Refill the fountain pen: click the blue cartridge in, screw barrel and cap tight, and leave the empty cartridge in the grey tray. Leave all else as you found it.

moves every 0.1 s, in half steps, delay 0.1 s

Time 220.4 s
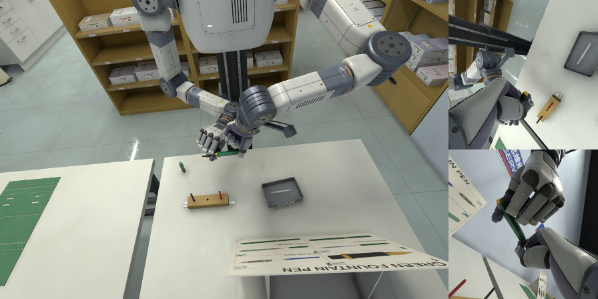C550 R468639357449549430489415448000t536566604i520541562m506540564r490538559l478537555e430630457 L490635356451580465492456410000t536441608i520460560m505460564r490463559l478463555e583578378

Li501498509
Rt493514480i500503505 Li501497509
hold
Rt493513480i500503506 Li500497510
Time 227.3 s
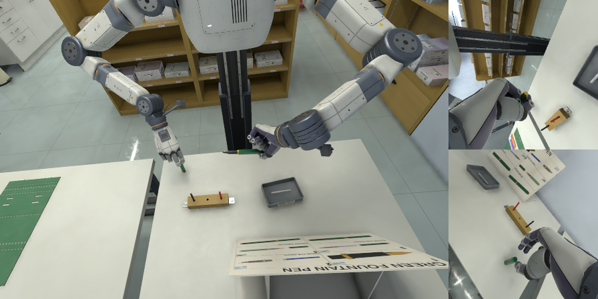C550 R435665382500600500542500409028t515526624i524569626m506569625r490540566l479539559e361583446 L506635356435575486503484401000t536443607i521458562m505460564r490463559l478463555e597582389

R500540500 Li499502501
R500540500
R500540500
R500530500
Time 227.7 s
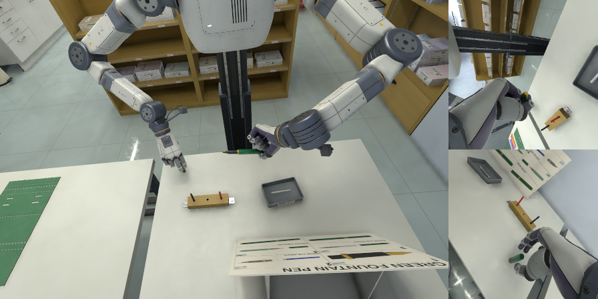C550 R435673382500600500542500409031t515524624i524570626m506570626r490540566l479539560e363588447 L506635356435575486503484401000t536443608i521458563m505460564r490463559l478463555e597582388

R500514500
hold
hold
Rt500502500i500498500m500498500
Rt500505500i500494500m500495500
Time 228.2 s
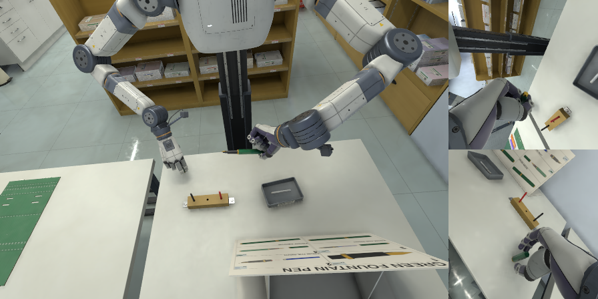C550 R435677382500600500542500409031t515524624i524570626m506570626r490540566l479539560e365591448 L506635356435575486503484401000t536443608i521458563m505460564r490463559l478463555e597582388

Rm500494500
Rt500505500i500494500m500494500
Rt500504500i500494500m500494500
Rt500504500i500494500m500494500
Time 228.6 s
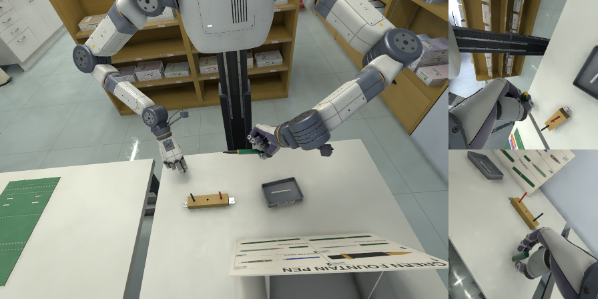C550 R435677382500600500542500409020t515529624i524564626m506564626r490540566l479539560e365591448 L506635356435575486503484401000t536443608i521458563m505460564r490463559l478463555e597582388

Rt500504500i500494500m500494500
Rt500504500i500494500m500494500
Rt500505500i500494500m500494500 Li499503501
Rt500502499m500498499
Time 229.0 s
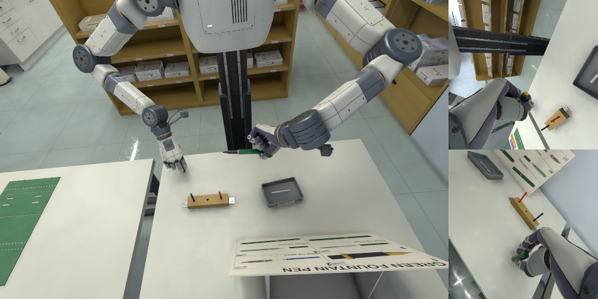C550 R435677382500600500542500409009t515533625i524557626m506557626r490540566l479539560e365591448 L506635356435575486503484401000t536443608i521458563m505460564r490463559l478463555e597582388

R500496500t501509497i499496498m500496497r500500499l500500499
R500470500496496499500t502515495i498494497m500494496r500500497l500500497
R500440500487488497500t502517495i498494497m500493497
R500434498466466496500t501513496i498495497m500494497r500500497l501500497
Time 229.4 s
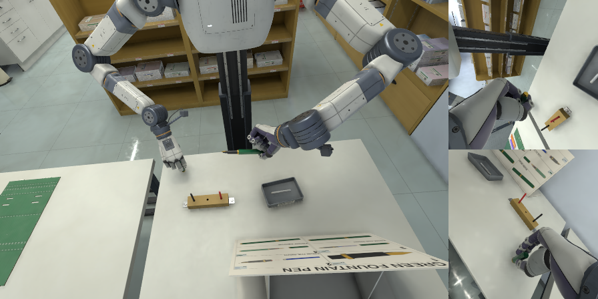C550 R435675382500600499543499410007t515534624i524555626m506556625r490540565l479539558e364589448 L506636356435575486503484401000t536443608i520459563m505460564r490463559l478463555e597582388

R503442495445444493500t501514495i498493497r500500497l501501497
R507452496434432491500t502515495i498492497m499492496 Li499502500
R508460498433428496500t502516494i498491497m499491496r500500497l500500498
R503466497429428503500l500500498
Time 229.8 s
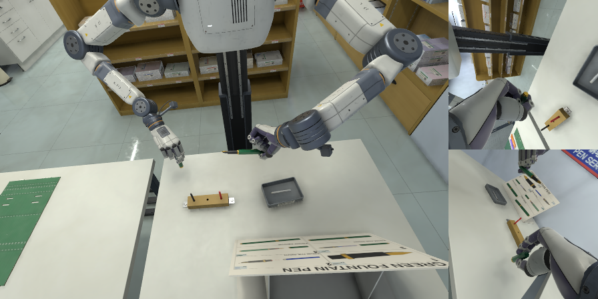C550 R437661379511594467569469435006t515535624i524555625m506556626r490540561l479540555e360581456 L506635356435575486503484401000t536443608i520459563m505460564r490463559l478463555e597582389

R502466489424430508500r500501497l500500498
R504464485419432514500l500501498e553562539 Li500501500
R509464479418434518500e534550496
R510464475418436520500r500501498l500501499 L500500498
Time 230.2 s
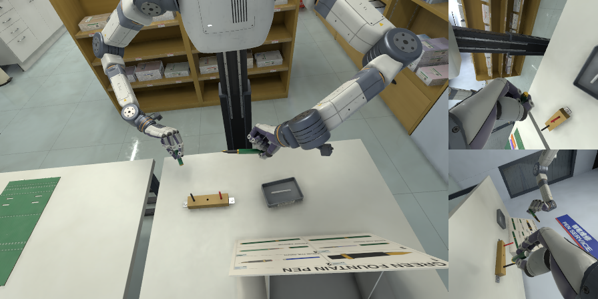C550 R438653376532567433590456499006t515535624i524555626m506556626r490541558l479540552e372593473 L506635356435575485503484401000t536443608i520458563m505460564r490463559l478463555e597582388

R512466472418434520500
R513464470419434522500
R517464467419432522500r499502499l500501499
R520464464423432521500 Li499503500
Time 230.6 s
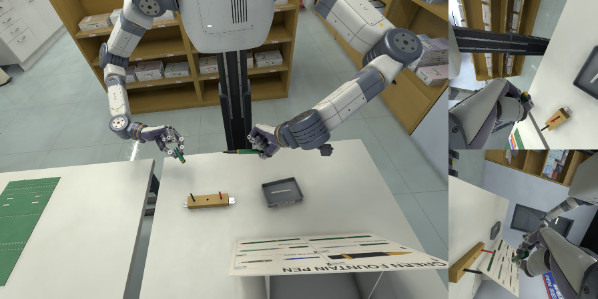C550 R442644371560530426580487559006t515535624i524555626m506556626r490542556l478541551e375601464 L506635356435575486503484401000t536443608i521458563m505460564r490463559l478463555e597582388

R522464462423430523500
R525462461428428524500
R533460459430424523500
R547460458438424523500
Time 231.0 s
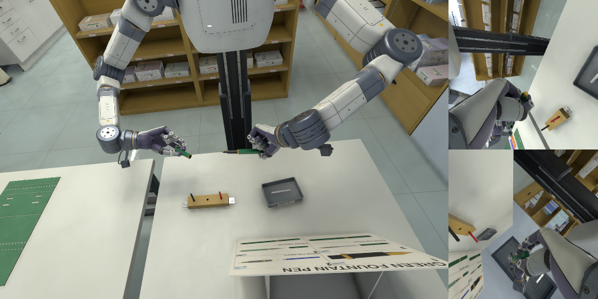C550 R448635365589507455539540583006t515535624i524555626m506556626r490543556l478542550e375604443 L506635356436575486503484401000t536443608i521458563m505460564r490463559l478463555e597582388

R563460456442424524500
R573470464459446518500
R578486481482476509500e549514439
R559498496e535518475
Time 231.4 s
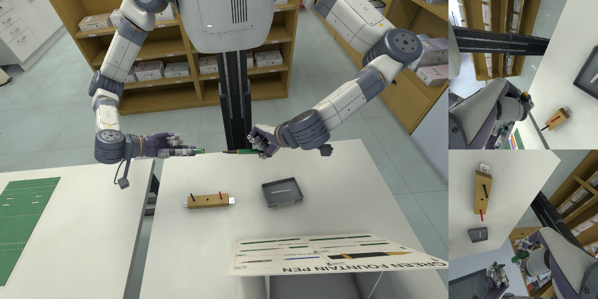C550 R460628358599512500491574567006t515535624i524555626m506556626r490543556l478542550e383604417 L506635356435575486503484401000t536443608i521458563m505460564r490463559l478463555e597582388

R525500502 Li498503500
hold
hold
Li499503499
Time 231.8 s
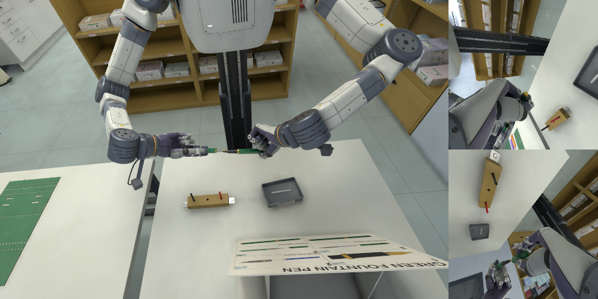C550 R468627357599514502488575565006t515535624i524555626m506556626r490543556l478542550e387606414 L506635356435575486503484401000t536443608i520458563m505460564r490463559l478463555e597582388

hold
hold
Li500502499
hold
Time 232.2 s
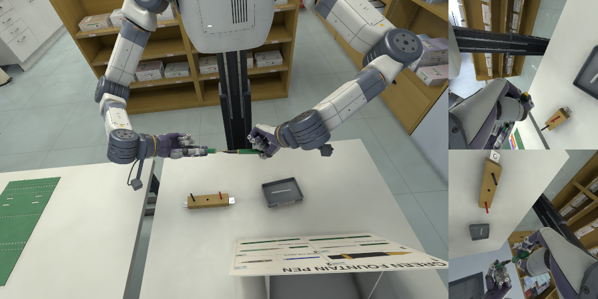C550 R468627357599513502489575565006t515535624i524555626m506556626r490543556l478542550e387606414 L506635356435575486503484401000t536443608i520459563m505460564r490463559l478463555e597582388

hold
hold
R500500500494498499500
R502500500459494500500
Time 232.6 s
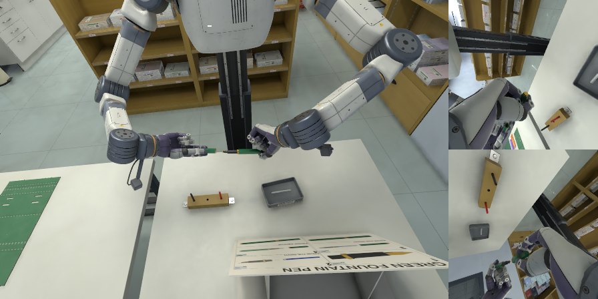C550 R468627357599513502489575565006t515535624i524555626m506556626r490543556l478542550e387606414 L506635356435575486503484401000t536443608i521458563m505460564r490463559l478463555e597582388

R504498499422488500500 Li499502500
R506498499403484499500
R506498499399484498500
R506498499401484497500e479506573
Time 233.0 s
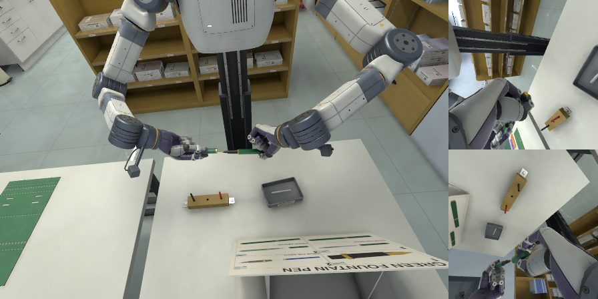C550 R469627357599514503485596524006t515535624i524555626m506556626r490543556l478542550e383606421 L506635356435575486503484401000t536443608i521458563m505460564r490463559l478463555e597582388

R505496497399484500500
R505498497399486498500t501515495
R504498499405486498500
R502500501440492500500
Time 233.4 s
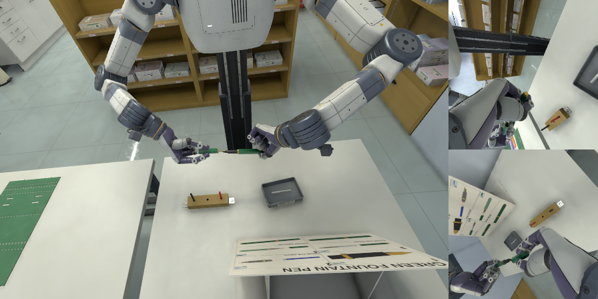C550 R470627356599516504488587452006t515535624i524555626m506556626r490543556l478542550e379607436 L506635356435575486503484401000t536443608i521458563m505460564r490463559l478463555e597582389

R500500500475498500500
hold
hold
hold
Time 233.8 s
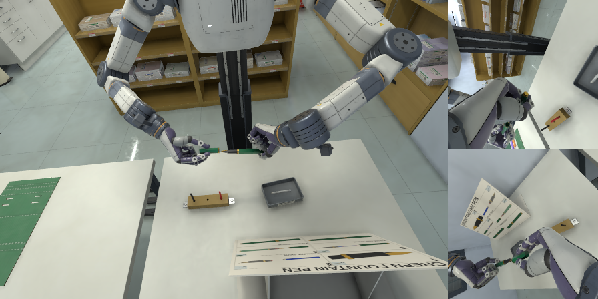C550 R470627357599517503490570430006t515535624i524555626m506556626r490543556l478542550e378607442 L506635356435575486503484401000t536443608i521458563m505460564r490463559l478463555e597582389

hold
hold
R502502500500502498500
R505506497500504498500
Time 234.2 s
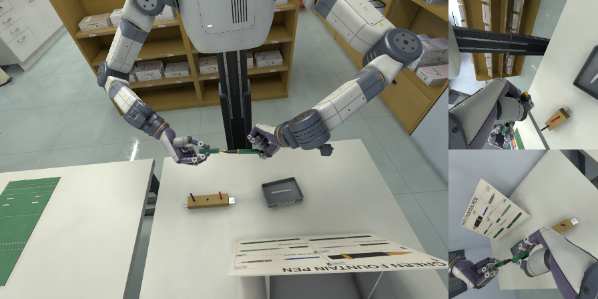C550 R470627357599517503490571430006t515535624i524555626m506556626r490543556l478542550e378607442 L506635356435575486503484401000t536443608i521458563m505460564r490463559l478463555e597582388

R510506498
R512502499
R512500499
R510500500
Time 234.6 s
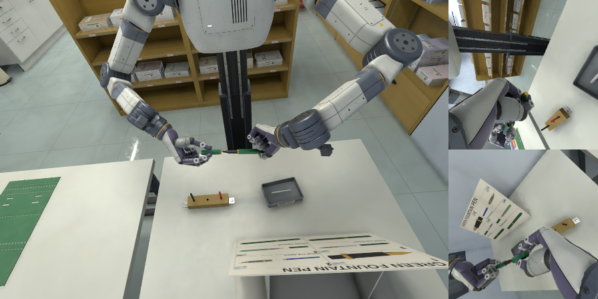C550 R472628356599516501490571430006t515535624i524555626m506556626r490543556l478542550e380609442 L506635356435575486503484401000t536443608i521458563m505460564r490463559l478463555e597582388

R511502502
R513502501
R513502501
R513502501
